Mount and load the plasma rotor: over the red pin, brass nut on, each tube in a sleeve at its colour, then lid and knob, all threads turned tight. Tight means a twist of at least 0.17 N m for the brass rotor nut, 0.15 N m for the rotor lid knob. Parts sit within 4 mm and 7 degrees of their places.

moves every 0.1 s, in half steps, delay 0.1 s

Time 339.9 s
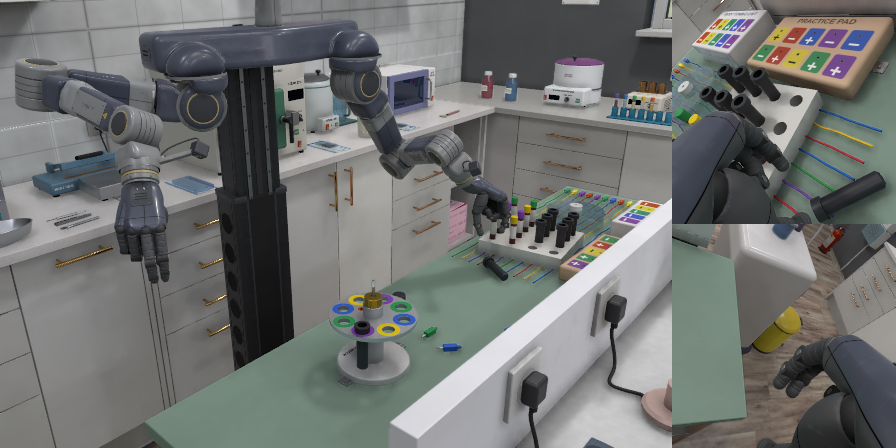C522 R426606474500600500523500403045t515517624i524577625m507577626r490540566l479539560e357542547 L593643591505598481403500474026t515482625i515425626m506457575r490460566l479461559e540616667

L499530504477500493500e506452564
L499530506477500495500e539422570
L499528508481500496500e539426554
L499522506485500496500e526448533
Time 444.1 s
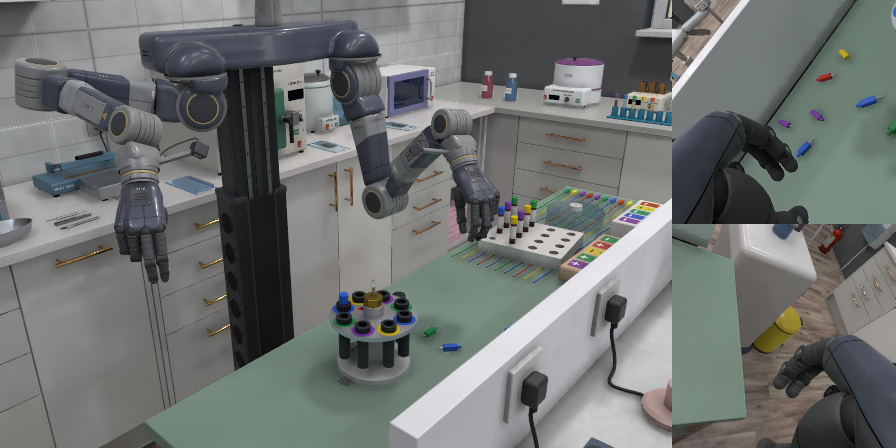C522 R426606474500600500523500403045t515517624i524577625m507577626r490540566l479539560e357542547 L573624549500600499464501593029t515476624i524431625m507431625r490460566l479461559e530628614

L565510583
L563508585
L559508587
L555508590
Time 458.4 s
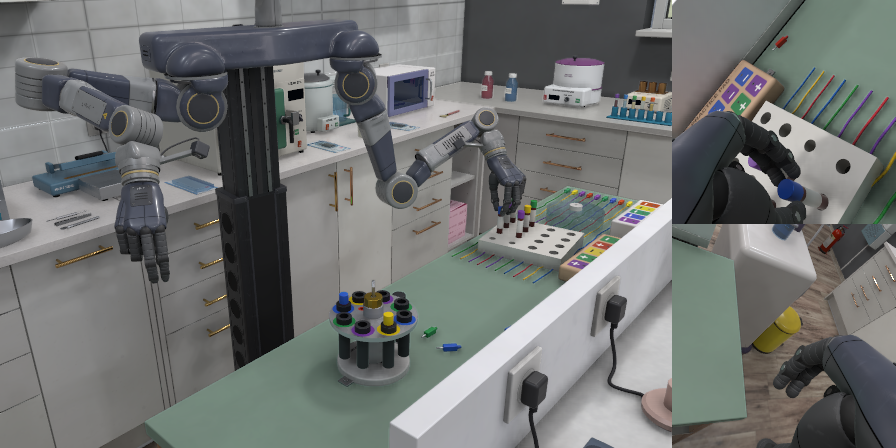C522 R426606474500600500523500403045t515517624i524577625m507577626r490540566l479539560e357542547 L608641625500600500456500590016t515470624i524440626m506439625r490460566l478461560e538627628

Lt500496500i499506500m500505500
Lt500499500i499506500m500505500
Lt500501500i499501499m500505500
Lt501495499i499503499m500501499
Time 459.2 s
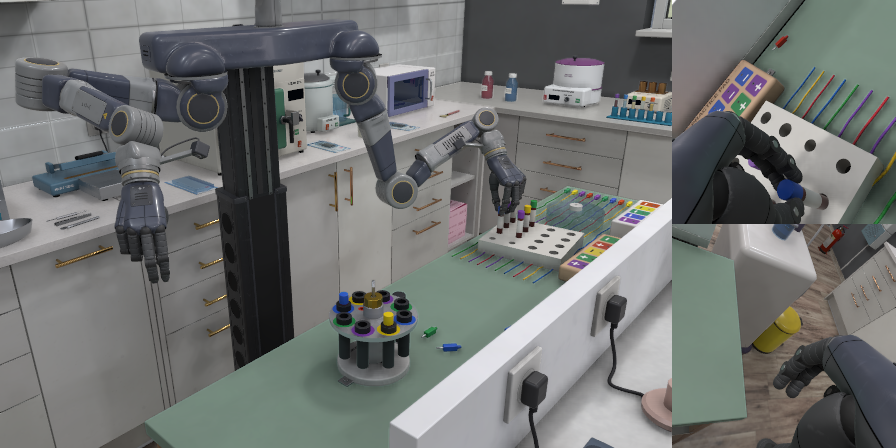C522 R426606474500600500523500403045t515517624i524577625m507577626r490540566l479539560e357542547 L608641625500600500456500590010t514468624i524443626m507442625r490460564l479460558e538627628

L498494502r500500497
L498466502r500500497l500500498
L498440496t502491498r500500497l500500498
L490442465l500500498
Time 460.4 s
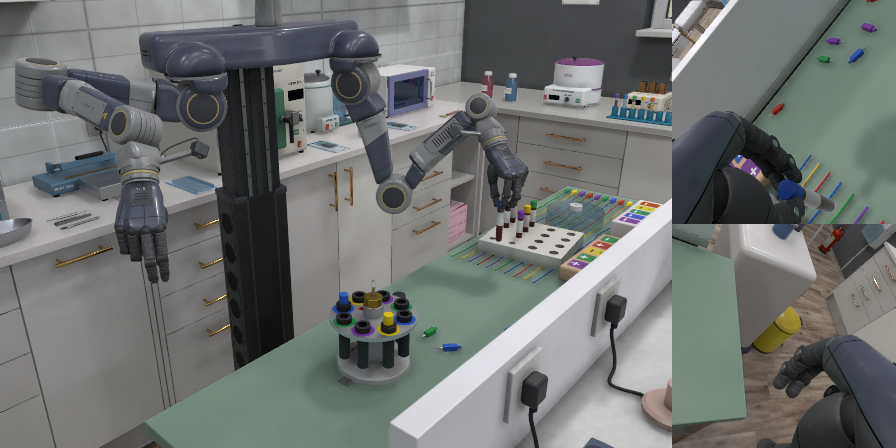C522 R426606474500600500523500403045t515517624i524577625m507577626r490540566l479539560e357542547 L595624583500600501456500590010t515468624i524444626m507443625r490458556l478458551e536627619

L460484406
L456484407
L455484409
L451484411
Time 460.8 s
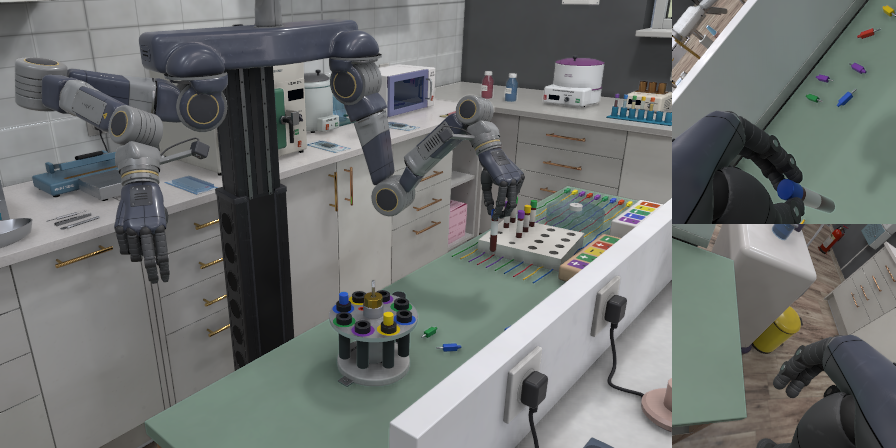C522 R426606474500600500523500403045t515517624i524577625m507577626r490540566l479539560e357542547 L586620562500600500456500590010t515468624i524444626m507443625r490457556l478458551e535626613

L447484412
L445482414
L443482416
L440484419
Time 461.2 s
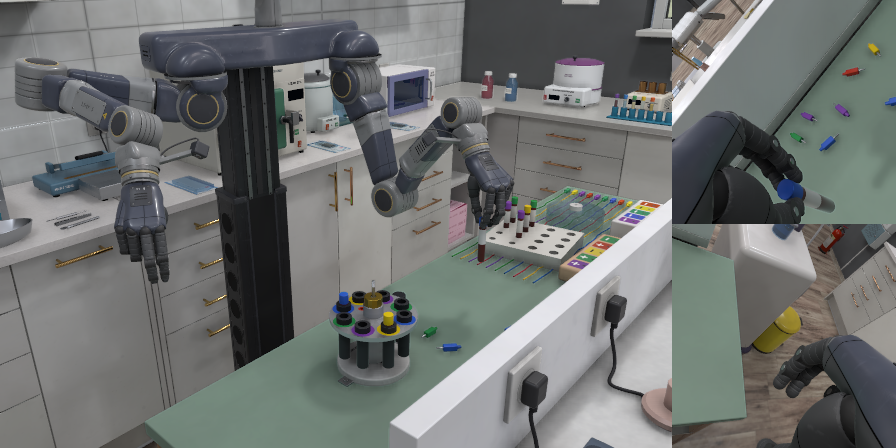C522 R426606474500600500523500403045t515517624i524577625m507577626r490540566l479539560e357542547 L573617541500600500456500590010t515468624i524444626m507443625r490457556l478458551e535624606

L436484419
L436484419
L436484421
L436484421
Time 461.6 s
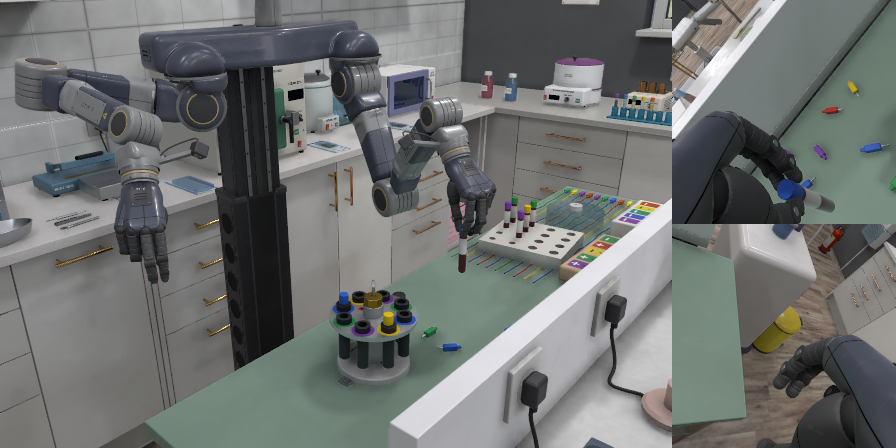C522 R426606474500600500523500403045t515517624i524577625m507577626r490540566l479539560e357542547 L559613523500600500456500590010t515468624i524444626m507443625r490457556l478458551e534620595

L436484421
L436484421
L436482421
L436482421t502489497
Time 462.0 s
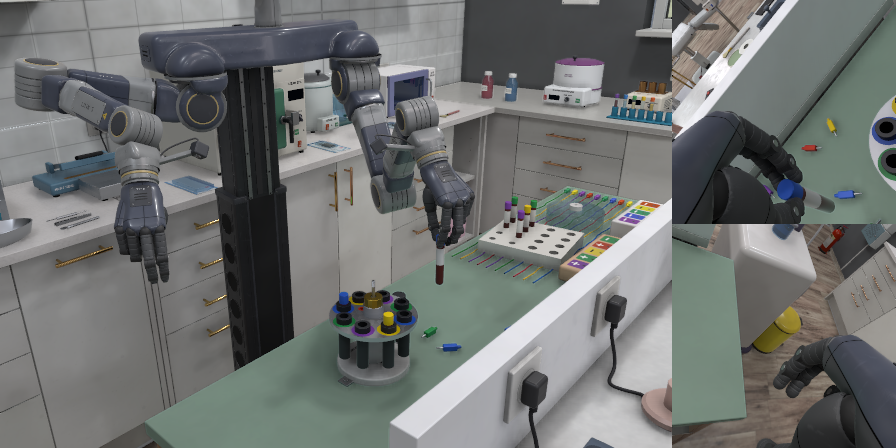C522 R426606474500600500523500403045t515517624i524577625m507577626r490540566l479539560e357542547 L544610504500600501456500590010t515468624i524444626m507443625r490457556l478458551e531612583

L436484423m499505498
L443486430
L450488442i499507498
L467504464
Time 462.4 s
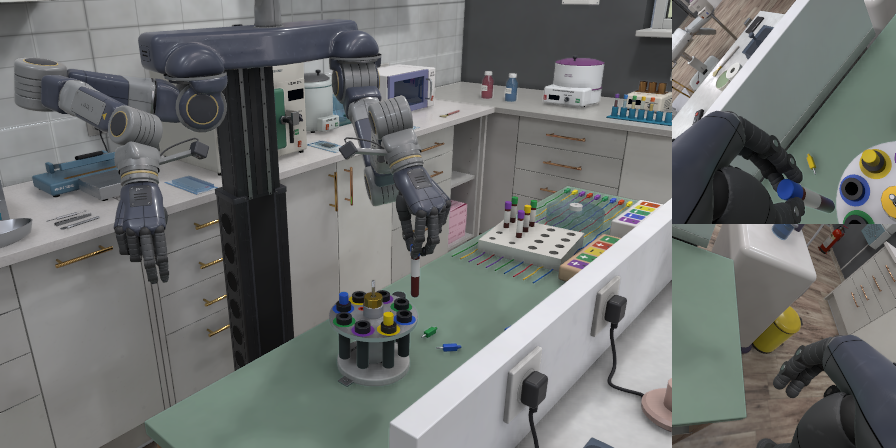C522 R426606474500600500523500403045t515517624i524577625m507577626r490540566l479539560e357542547 L531607488500600501456499590010t515468624i524444626m506443625r490457556l478458551e526603573

L484518484
L496514497
hold
hold
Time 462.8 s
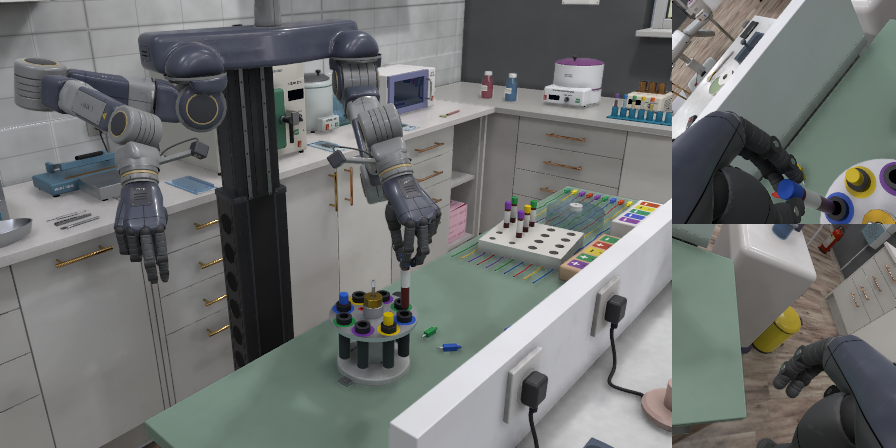C522 R426606474500600500523500403045t515517624i524577625m507577626r490540566l479539560e357542547 L529610485500600500456500590009t515468624i525444626m506443625r490457556l478458551e525603573

hold
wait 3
L502498504
hold
hold
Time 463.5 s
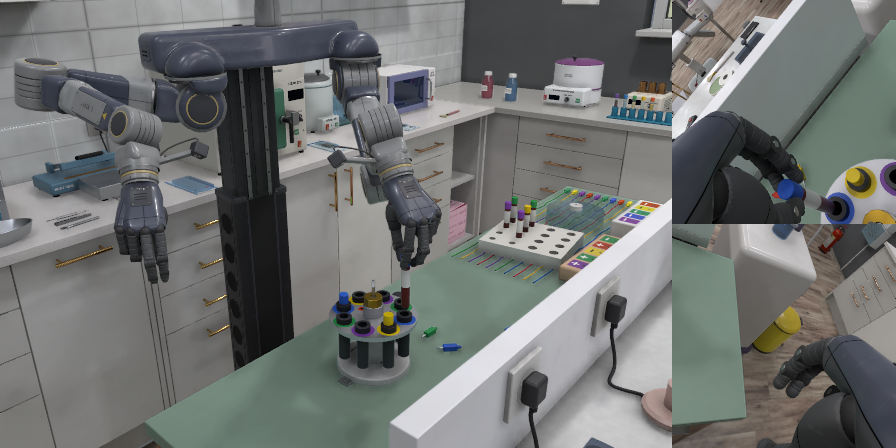C522 R426606474500600500523500403045t515517624i524577625m507577626r490540566l479539560e357542547 L529610485500600500456500590009t515468624i525444626m506443625r490457556l478458551e525603573

L500498504
hold
L500504504498500502500m500504499
L499514506496500502500
L499522506496500502500
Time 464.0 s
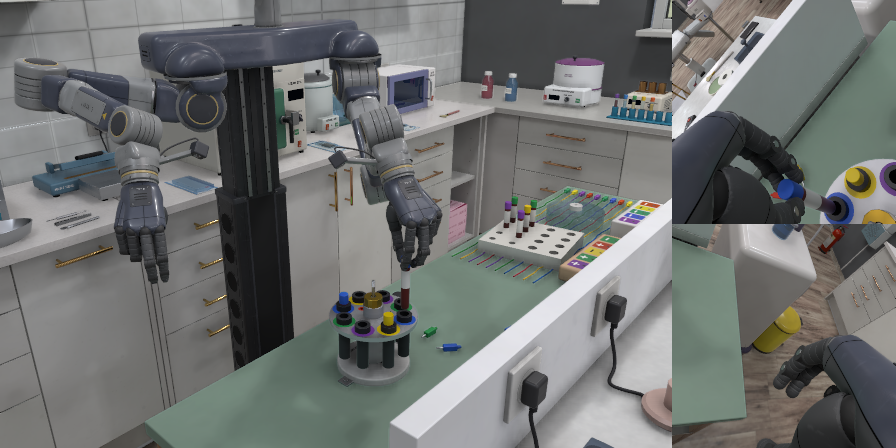C522 R426606474500600500523500403045t515517624i524577625m507577626r490540566l479539560e357542547 L529611485499600499456501590009t515468624i525444626m506443625r490457556l478458551e525605574

L500528504
L500538502
L500552502
L500560504
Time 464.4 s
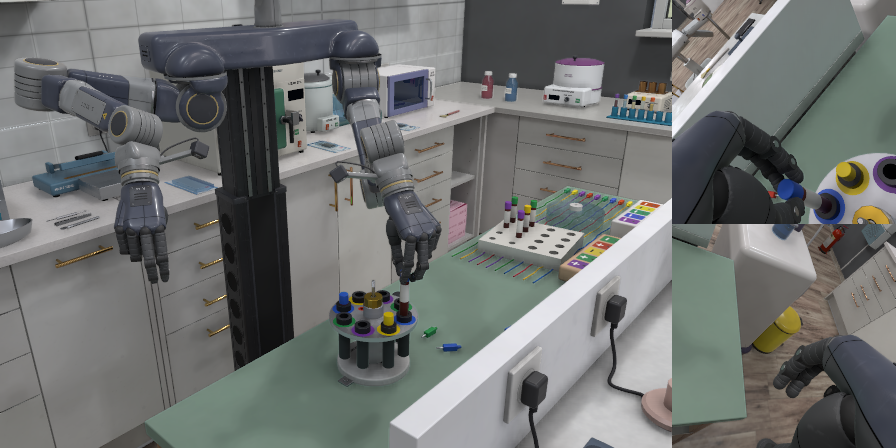C522 R426606474500600500523500403045t515517624i524577625m507577626r490540566l479539560e357542547 L529620485499600498456501590009t515468624i525444626m506443625r490457556l478458551e524609578

L500560504
L500550502
L500536502
L500522504t500494499i499503499m500502499
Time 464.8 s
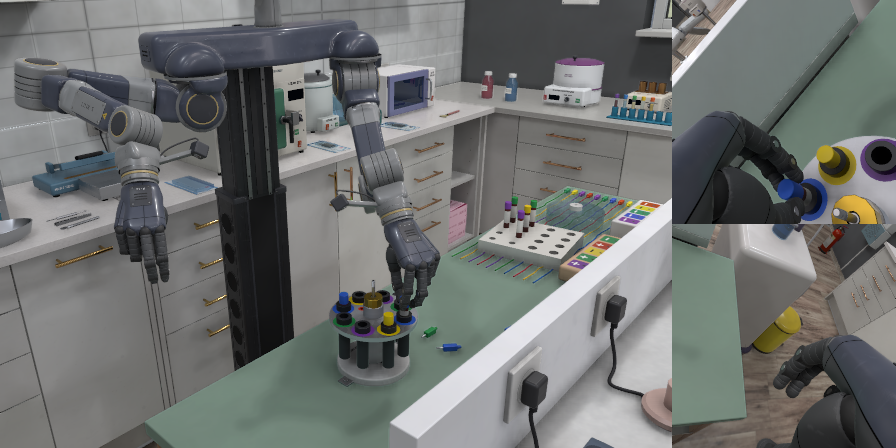C522 R426606474500600500523500403045t515517624i524577625m507577626r490540566l479539560e357542547 L529632485499600498456501590009t515468624i525444626m506443625r490457556l478458551e524613582

L500508502t500501500i500501500m500501500
L500502502t500501500i500498500m500498500
Lt500502500i500497500m500497500
Lt500503500i500496500m500496500
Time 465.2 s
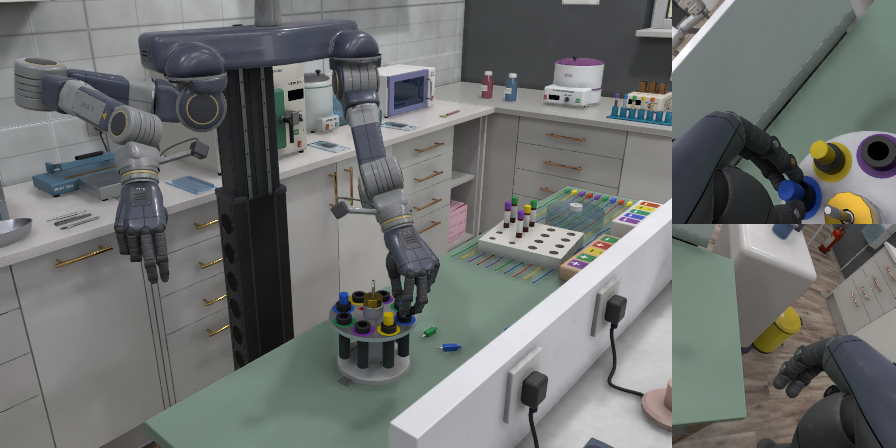C522 R426606474500600500523500403045t515517624i524577625m507577626r490540566l479539560e357542547 L529633485499600498456501590013t515470624i525442626m506441625r490457556l478458551e524613582

Lt500507500i500489500m500491500r500501502l500501501
Lm500491500r501503503l501503503
Lt501502500i499492499r500502506l501502506
L503488506i499497499r500501504l501501504
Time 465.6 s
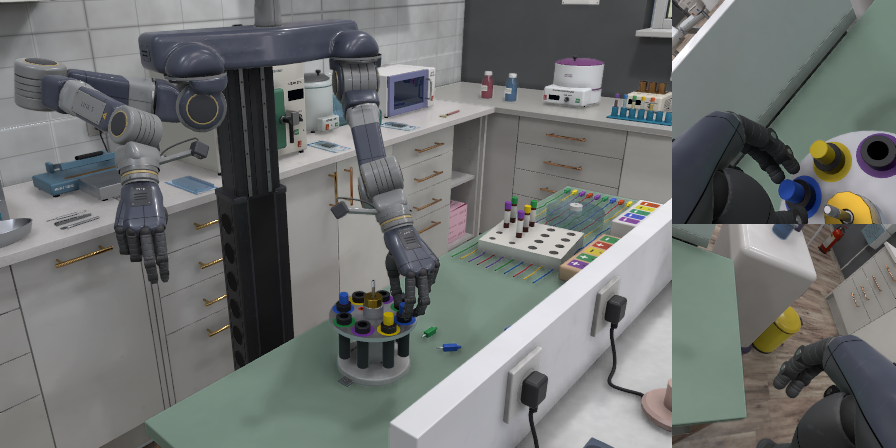C522 R426606474500600500523500403045t515517624i524577625m507577626r490540566l479539560e357542547 L529633485499600498456501590029t515476624i525432626m506432625r490460559l478460554e524613582

L508460513502500498500l500500502
L520448530r500500502l500500502
L542466559502500500500
L561490583502500500500r500500502
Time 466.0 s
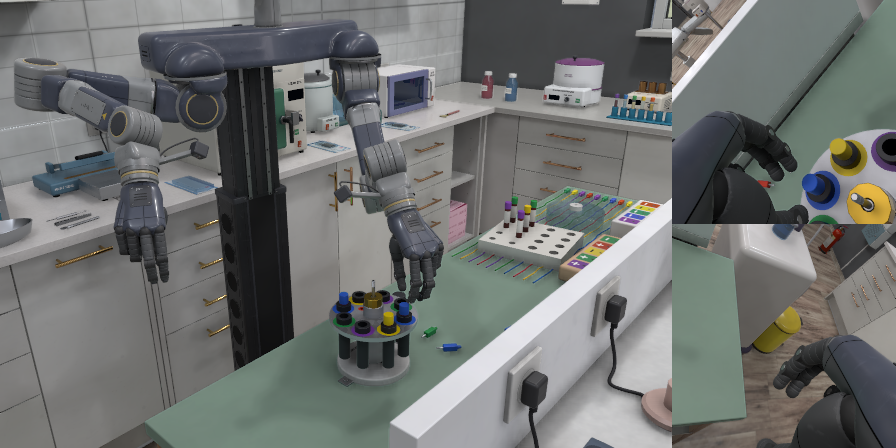C522 R426606474500600500523500403045t515517624i524577625m507577626r490540566l479539560e357542547 L534625492500600499456501590029t515475624i524431625m506431626r490460563l478460557e526614584

L566500591r500500502l501500502
L566502591r500500502
L565504589r500500502
L565504589
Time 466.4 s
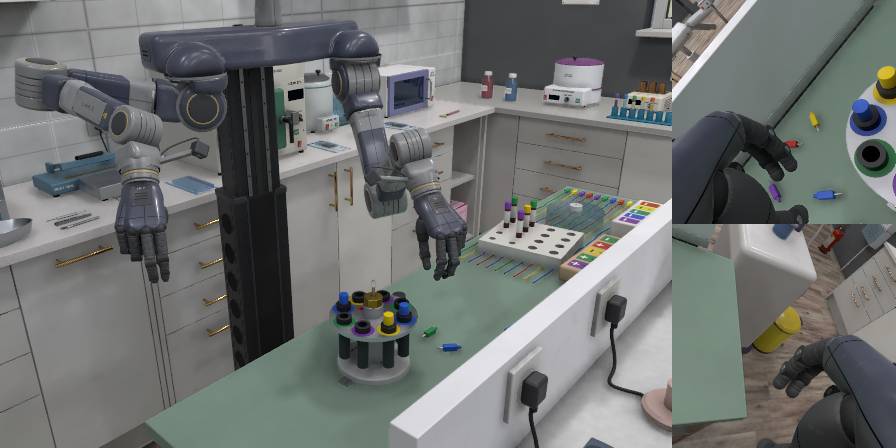C522 R426606474500600500523500403045t515517624i524577625m507577626r490540566l479539560e357542547 L549626511500600499456501590029t515475624i524431625m506431626r490460565l479460559e529622597

L563504589r500500501
L565504589
L565502589
L566502591
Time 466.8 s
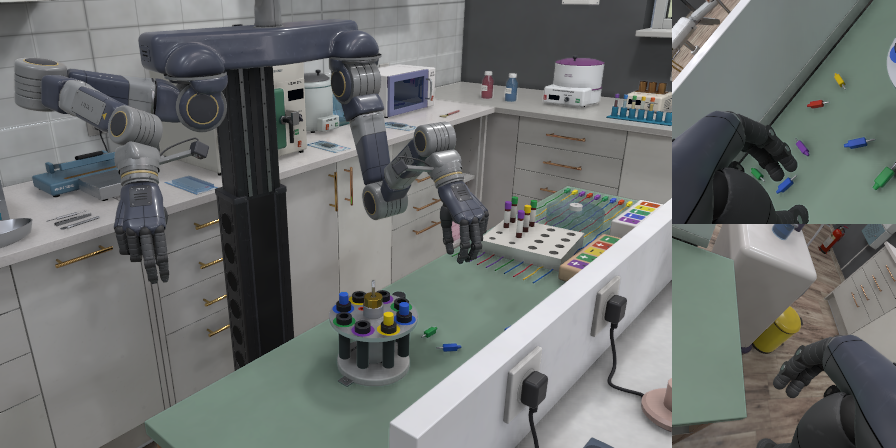C522 R426606474500600500523500403045t515517624i524577625m507577626r490540566l479539560e357542547 L563627531500600499456500590029t515475624i524431625m506431626r490460566l479460559e529626608

L566504591
L563504589
L563504589
L562502591
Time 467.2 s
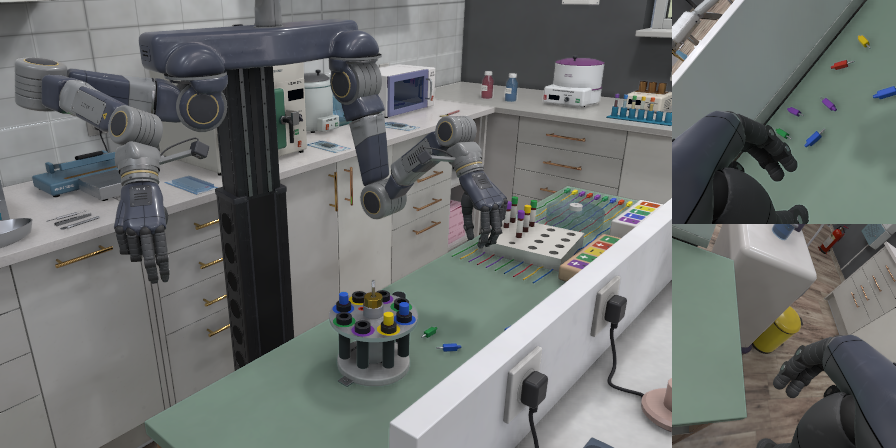C522 R426606474500600500523500403045t515517624i524577625m507577626r490540566l479539560e357542547 L578628551500600499456501590029t515475624i524431625m506431626r490460566l479460559e529629615

L560504591
L562504591
L560504593
L558502594
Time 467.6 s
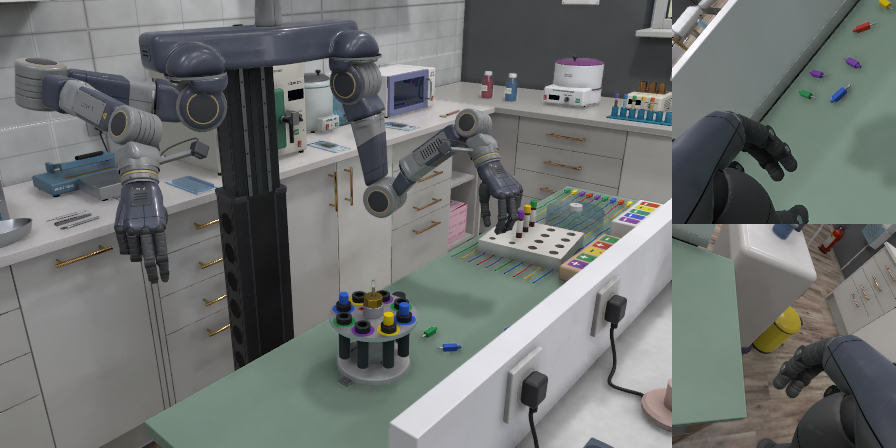C522 R426606474500600500523500403045t515517624i524577625m507577626r490540566l479539560e357542547 L591629571500600499456500590029t515475624i524431625m506431626r490460566l479460559e531629619

L558502594
L556504594
L556504594
L556504594
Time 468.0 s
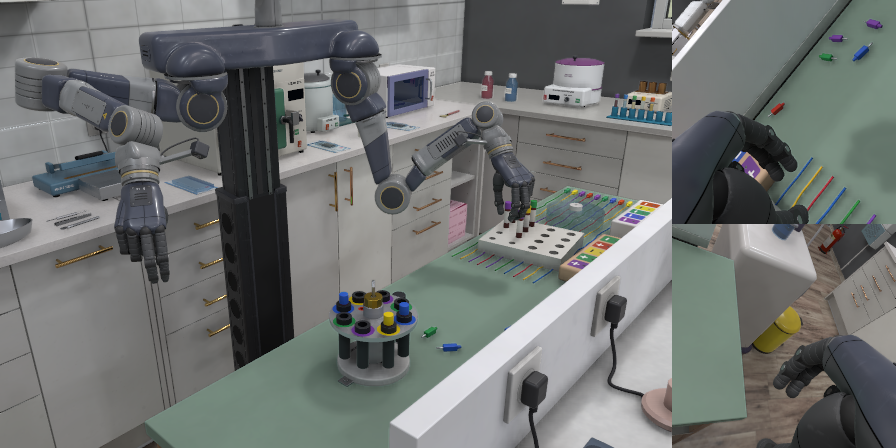C522 R426606474500600500523500403045t515517624i524577625m507577626r490540566l479539560e357542547 L604629591500600499456500590029t515475624i524431625m506431626r490460566l479460559e538627621

L554502596
L552502592
L548502583
L538508566
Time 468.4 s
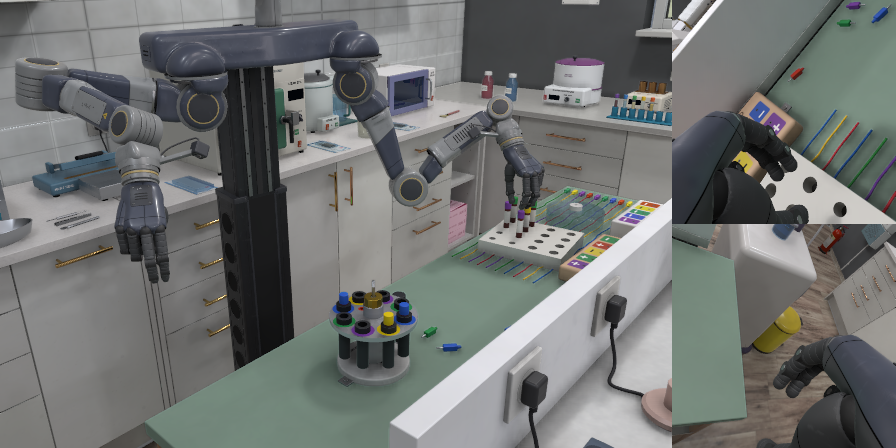C522 R426606474500600500523500403045t515517624i524577625m507577626r490540566l479539560e357542547 L616630611499600499456500590029t515475624i524431625m506431626r490460566l479460559e548623624

L521518542
L508522519
L503512506
hold
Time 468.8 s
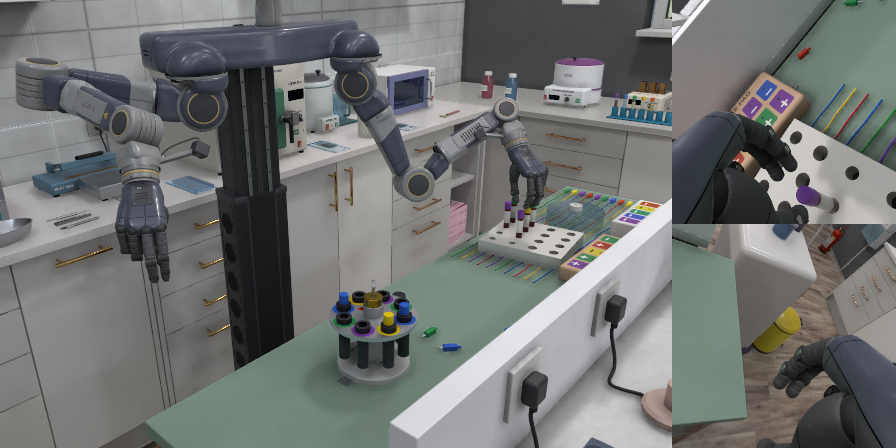C522 R426606474500600500523500403045t515517624i524577625m507577626r490540566l479539560e357542547 L619634617499600499456500590029t515475624i524431625m506431626r490460566l479460559e549622626

hold
L498500502
L498506502
L498520502
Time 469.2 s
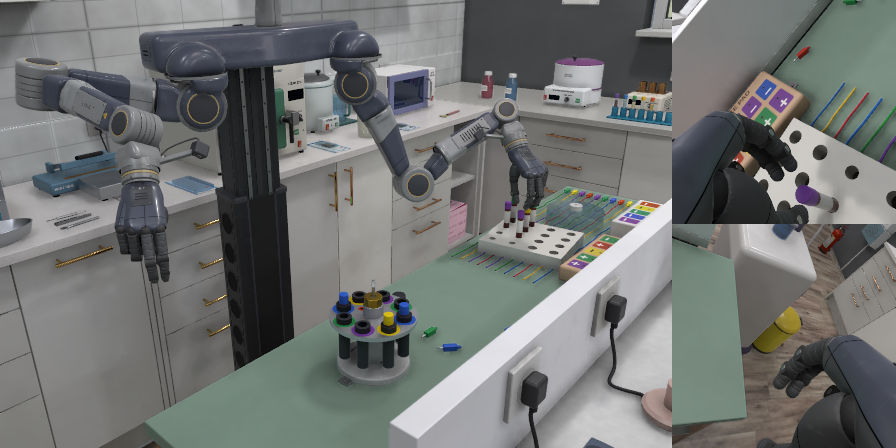C522 R426606474500600500523500403045t515517624i524577625m507577626r490540566l479539560e357542547 L619634617500600500456500590029t515475624i524431625m506431626r490460566l479460559e549623626

L498532500t500495500i500504500m500506500
L498532500
L498524502t500495500i500504500m500506500
Lt500496500i500504500m500506500
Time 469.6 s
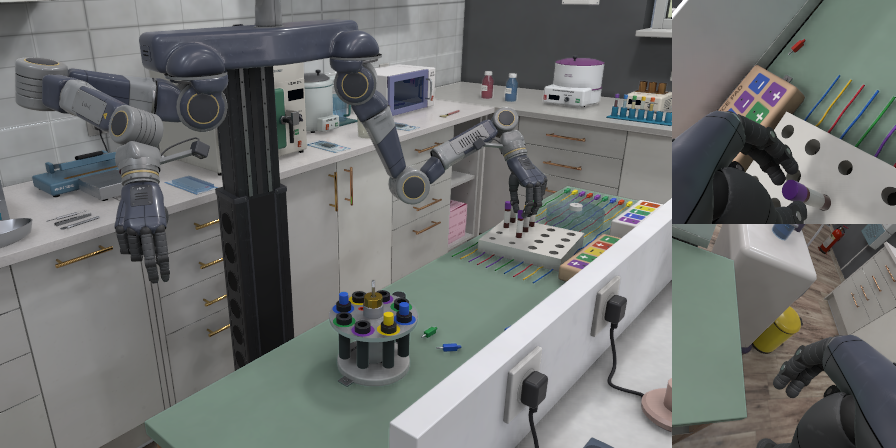C522 R426606474500600500523500403045t515517624i524577625m507577626r490540566l479539560e357542547 L619641617500600500456500590020t515470624i524435625m506437626r490460566l479460559e545624626

Lt500496500i500504500m500506500
Lt500496500i500504500m500506500
Lt499498500i500504500
L500488500t499500500i500504500m500501499
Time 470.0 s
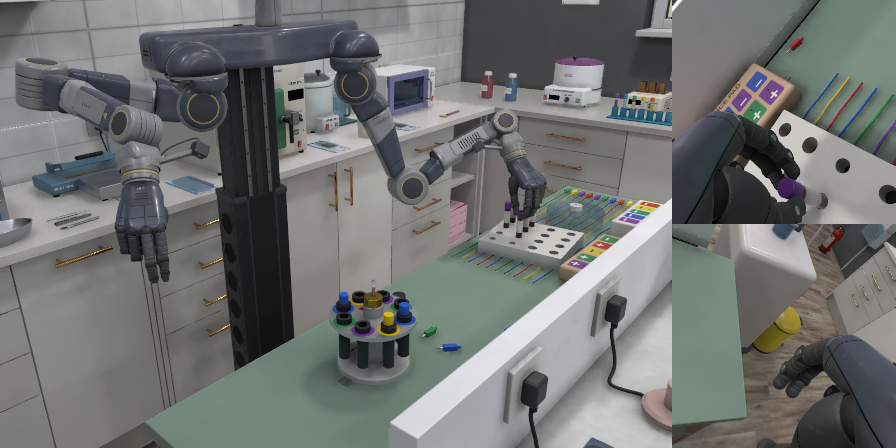C522 R426606474500600500523500403045t515517624i524577625m507577626r490540566l479539560e357542547 L619641617500600500456500590013t516468625i524439625m506442626r490460566l479460559e545624626

L500458500i500504500m500500499
L493436489i500505500
L475440461t500496499i499500500m500502499
L457454433t501491498i499501499m500504498r500500499
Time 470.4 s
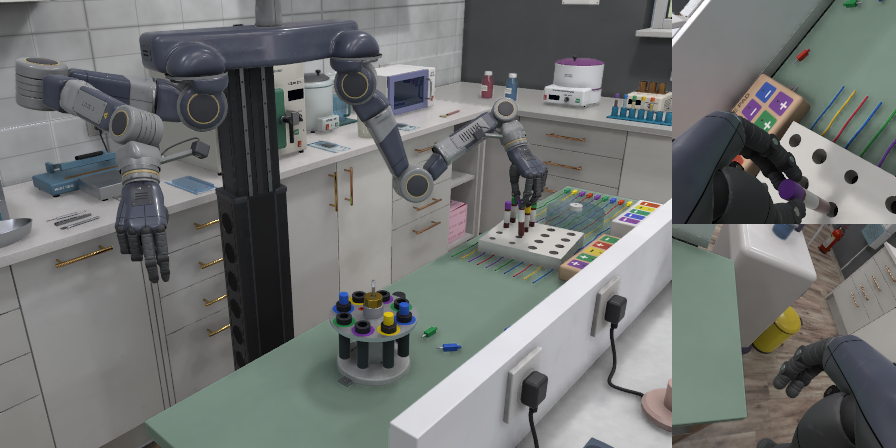C522 R426606474500600500523500403045t515517624i524577625m507577626r490540566l479539560e357542547 L617630613500600500456500590012t515469625i524443626m506441626r490460566l479460559e548623625

L449466416t502487496i499503498m499506497r500500497l500500498
L447472410t502486496i499506498m499507497
L447476410t501488496r500500497l501500497
L447476412r500500497
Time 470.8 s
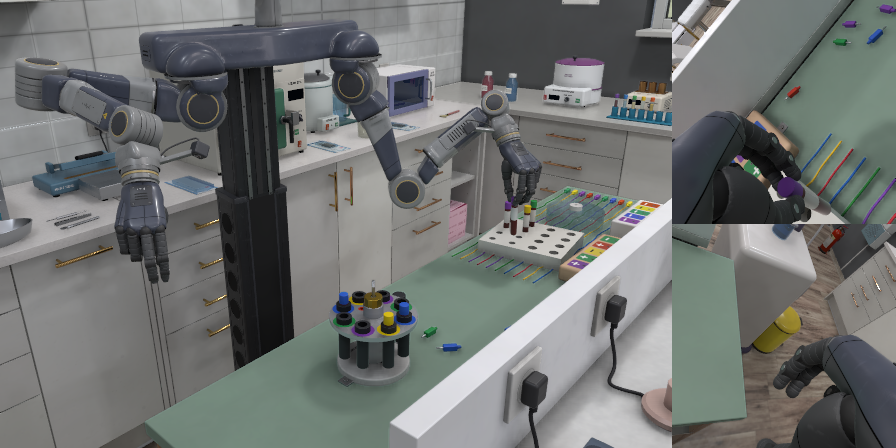C522 R426606474500600500523500403045t515517624i524577625m507577626r490540566l479539560e357542547 L605624593500600500456500590009t516466624i524441625m506442625r490460563l479460557e542625620

L447476414t500490497i499505498m500505498l501499498
L445476414t500492498m500504499r500500497l500500498
L445476412l500500498
L443476414i499504499r500499497l500500498
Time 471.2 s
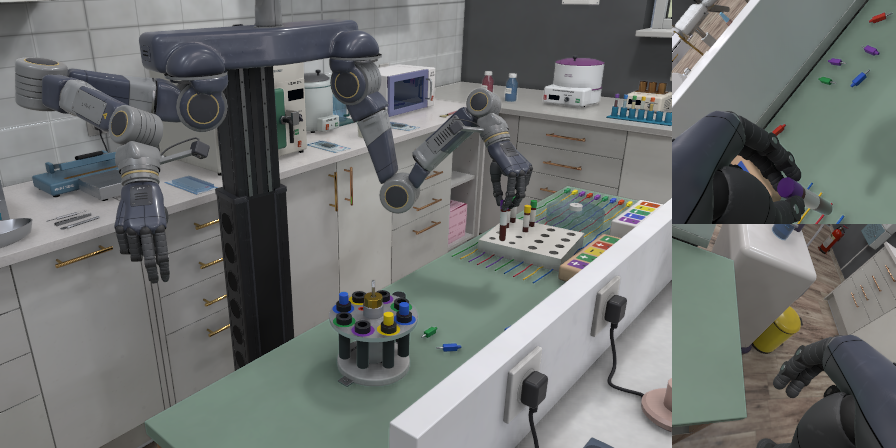C522 R426606474500600500523500403045t515517624i524577625m507577626r490540566l479539560e357542547 L593618573500600500456500590010t515467624i524442625m506442626r490460560l479460554e539625615

L441474417l500499498
L439474417
L437476417
L438476419r500499499l500499499
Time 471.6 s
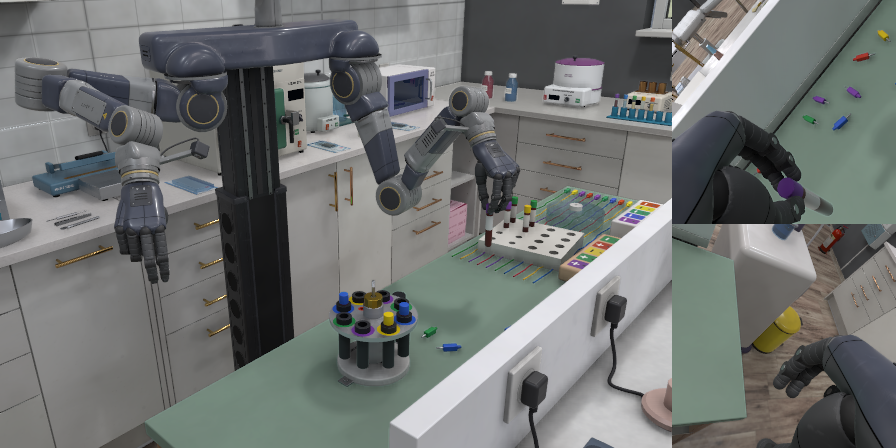C522 R426606474500600500523500403045t515517624i524577625m507577626r490540566l479539560e357542547 L579613553500600500456500590010t515467624i524441625m506442626r490459558l478459552e538624608

L436476421
L434474421
L432474424
L430476426
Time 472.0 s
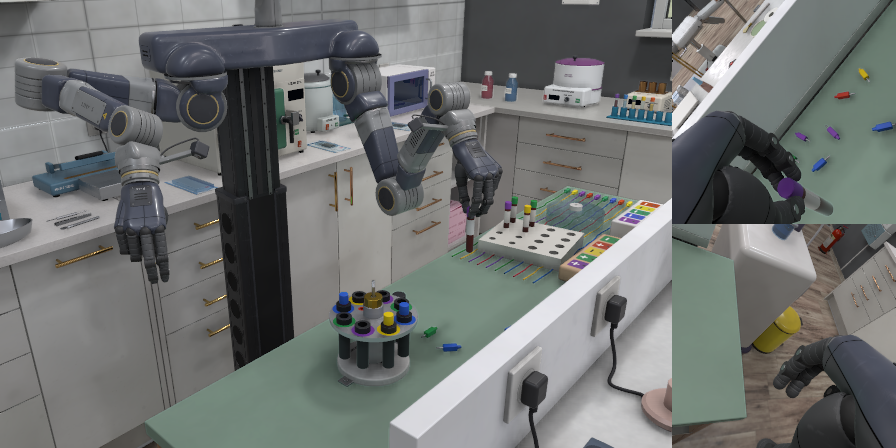C522 R426606474500600500523500403045t515517624i524577625m507577626r490540566l479539560e357542547 L564607535500600500456500590010t515467624i524441625m506442626r490458557l478458552e537620598

L428476426
L428474426
L429474428
L429474428
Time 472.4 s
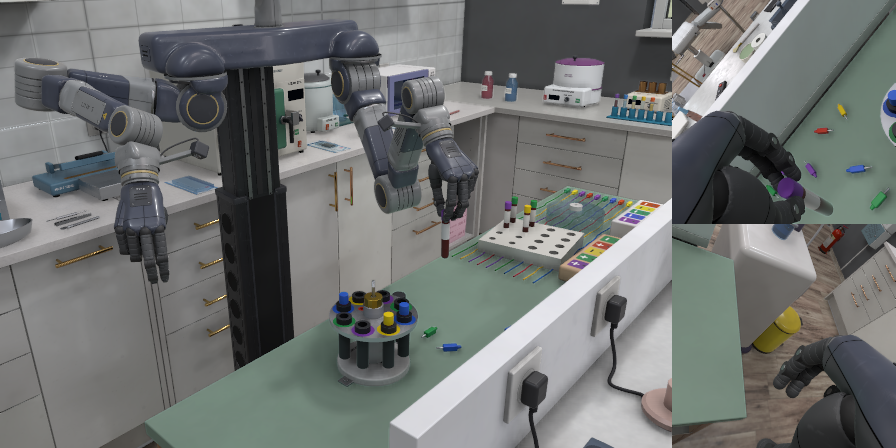C522 R426606474500600500523500403045t515517624i524577625m507577626r490540566l479539560e357542547 L548602518500600500456500590010t515467624i524441625m506442626r490458557l478458552e534613586

L428474426
L428476426
L431476428
L431474428t499490497i499505498m500506497r499499499
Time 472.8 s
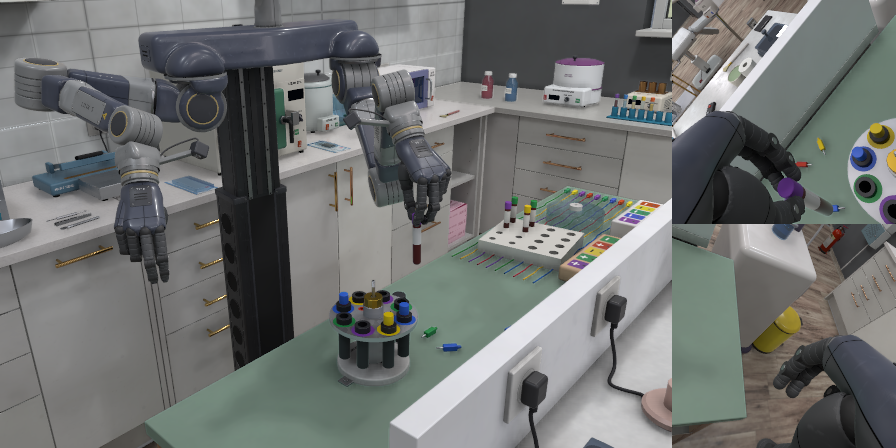C522 R426606474500600500523500403045t515517624i524577625m507577626r490540566l479539560e357542547 L532597500500600500456500590010t515467624i524441625m506442626r490458557l478458552e528604574

L429476428t499489497i499506498
L429486428l500500499
L431508430
L442534441
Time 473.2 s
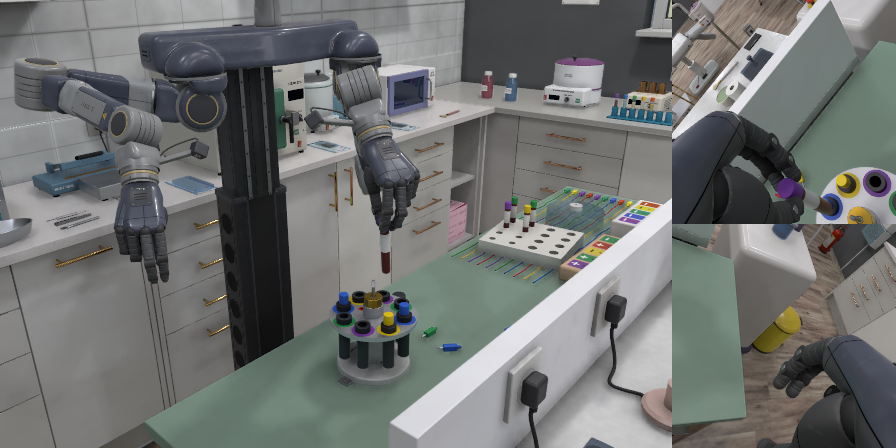C522 R426606474500600500523500403045t515517624i524577625m507577626r490540566l479539560e357542547 L516595483500600501456499590010t514467624i524442625m506442625r490457556l478458551e520593565

L463558462
L482566482
L493556495
L500538502t500492498i499503499m500504498
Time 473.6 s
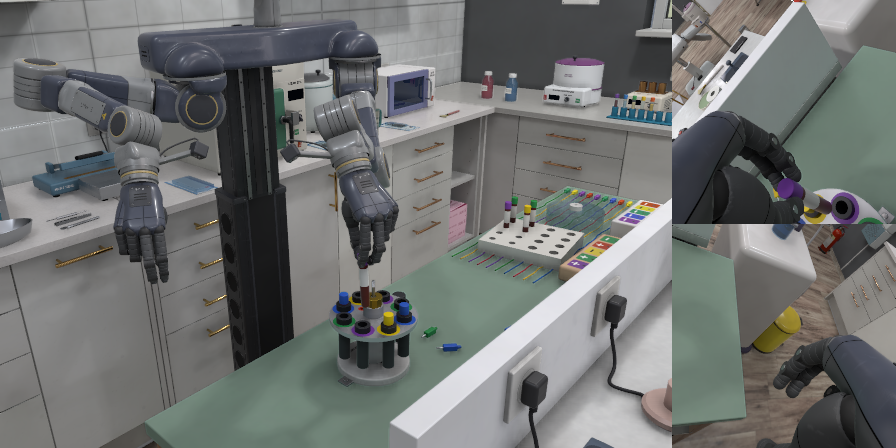C522 R426606474500600500523500403045t515517624i524577625m507577626r490540566l479539560e357542547 L510608477500600500456500590010t514467625i524442625m506442625r490457556l478458551e516596567

L500518504
L500502504
hold
hold
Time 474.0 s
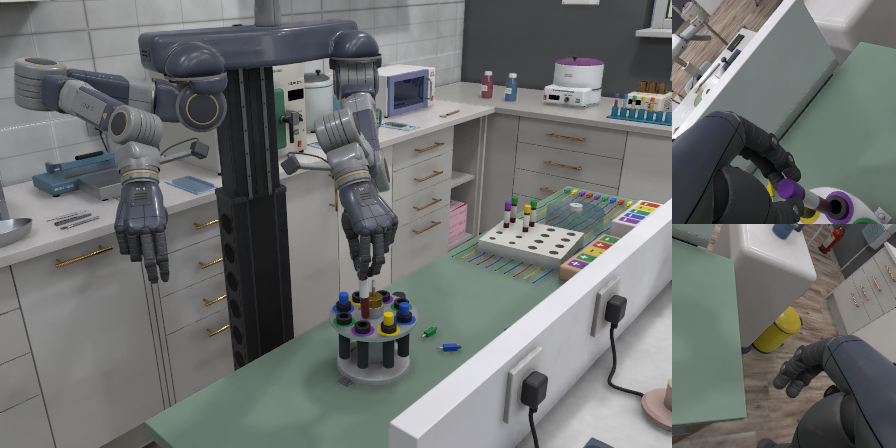C522 R426606474500600500523500403045t515517624i524577625m507577626r490540566l479539560e357542547 L510610477500600500456500590010t514467625i523442625m506442625r490457556l478458551e516597567

L500504504499500504500
L500510504497500506500
L500516504497500506500
L500522502497500504500
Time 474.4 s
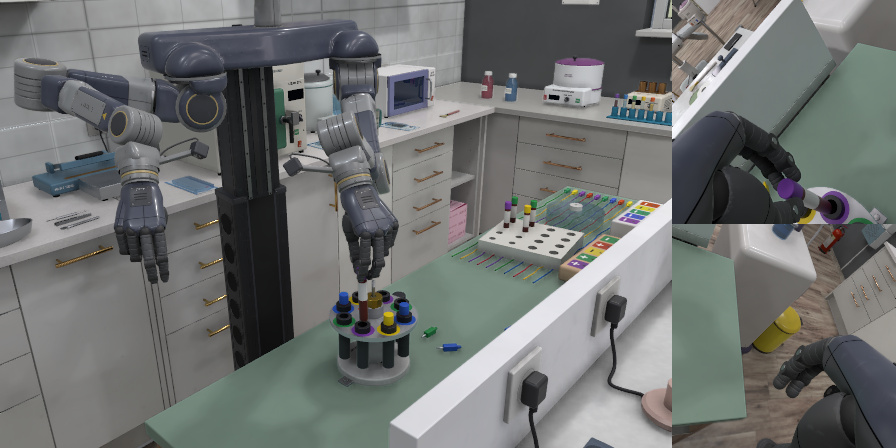C522 R426606474500600500523500403045t515517624i524577625m507577626r490540566l479539560e357542547 L510612477496600498456500590010t514467625i523442625m506442625r490457556l478458551e517599569

L500540502498500502500
L500554502
L502564504
L502566504
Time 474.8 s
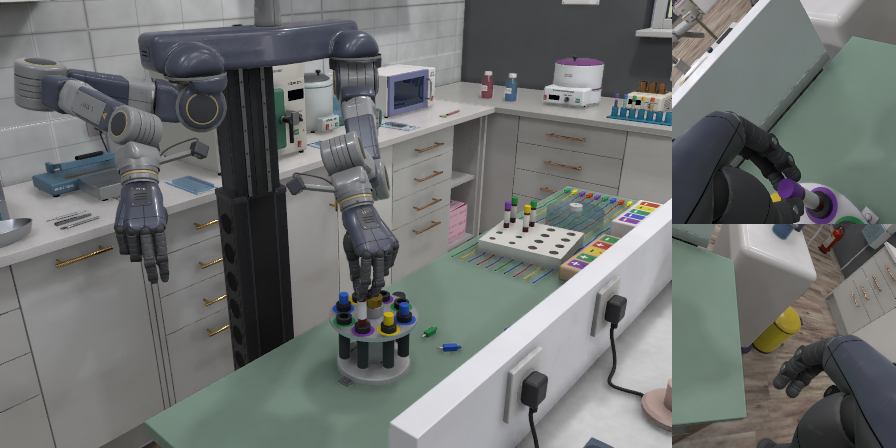C522 R426606474500600500523500403045t515517624i524577625m507577626r490540566l479539560e357542547 L510624477495600498456500590010t514467625i523442625m506442625r490457556l478458551e517604573

L502554504
L500538504t501493498i500503499m500503499
L500520504t500498500i500501500m500501500
L500506502t500501500i500499500m500499500
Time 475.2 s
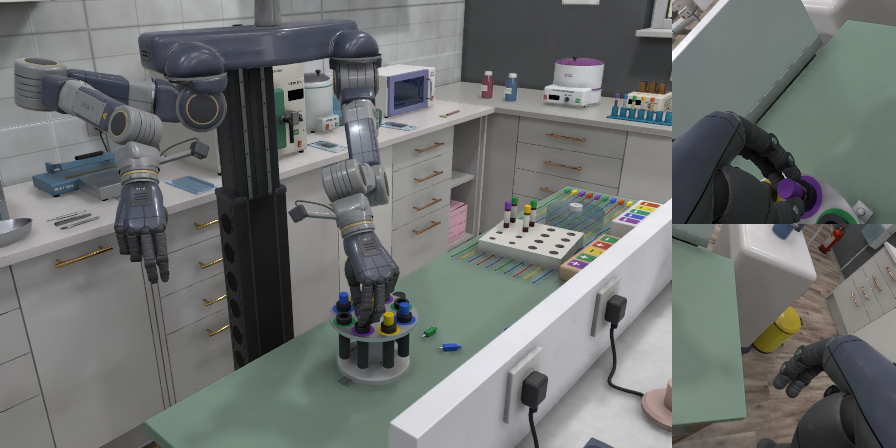C522 R426606474500600500523500403045t515517624i524577625m507577626r490540566l479539560e357542547 L510633477495600498456500590011t515468625i524442625m506442626r490457556l478458551e517608575

Lt500502500i500498500m500498500
Lt500503500i500496500m500497500
Lt500504500i500495500m500496500
Lt500506500i500492500m500491500r500501502l501502504
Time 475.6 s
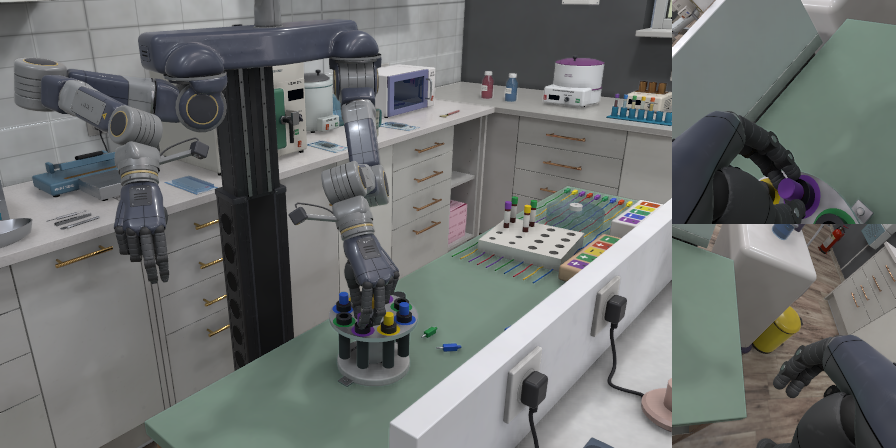C522 R426606474500600500523500403045t515517624i524577625m507577626r490540566l479539560e357542547 L510633477495600498456500590018t514471625i524438625m506439626r490457556l478458551e517607575

Lr500502506l500501503
Lr500501504l501502506
L500496504t501501500r500501503l500500503
L500474504i500499500r500500502l500500503
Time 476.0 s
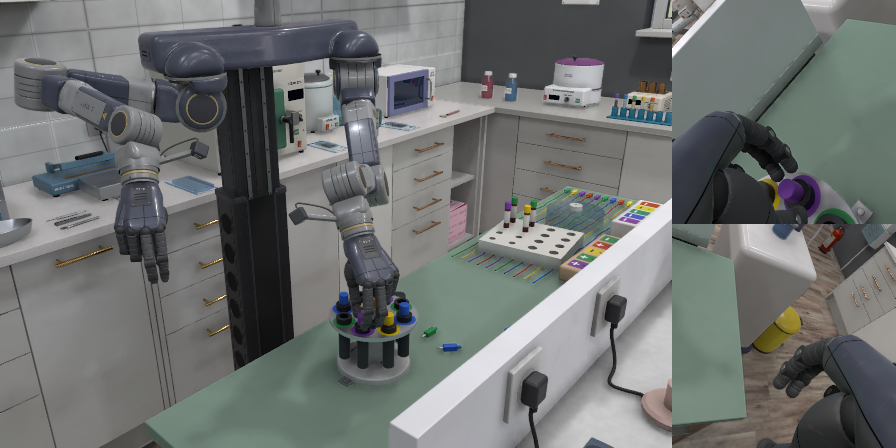C522 R426606474500600500523500403045t515517624i524577625m507577626r490540566l479539560e357542547 L510633477495600498456500590029t514475625i524432625m506431626r490459561l478460556e517607575

L503444506502500498500l500500502
L514422518503500494500r500500502
L528416535503500494500r500500502e521482487
L549434552r500500502l501500501
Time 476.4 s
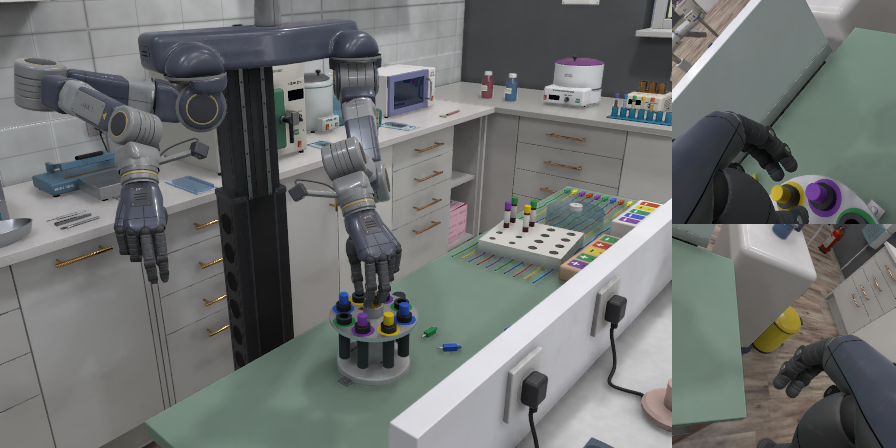C522 R426606474500600500523500403045t515517624i524577625m507577626r490540566l479539560e357542547 L513618480499600499456500590029t515476625i524431625m506431626r490459563l478460558e519604572

L565462567502498498500r500500502l501500501
L574488576
L574502578
L574510578r500501501
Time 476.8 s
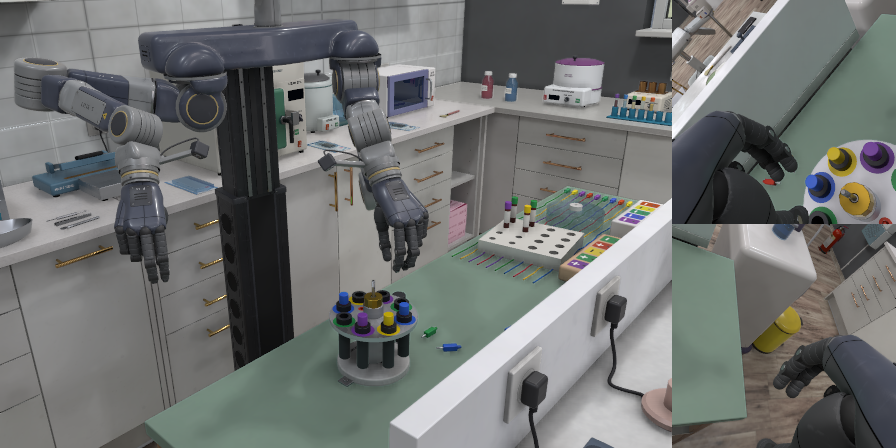C522 R426606474500600500523500403045t515517624i524577625m507577626r490540566l479539560e357542547 L529614496500600499455500589030t515476625i524431625m506431626r490459565l479460559e526611580

L574510578502498500500
L574510578
L574510578500498500500
L574510578
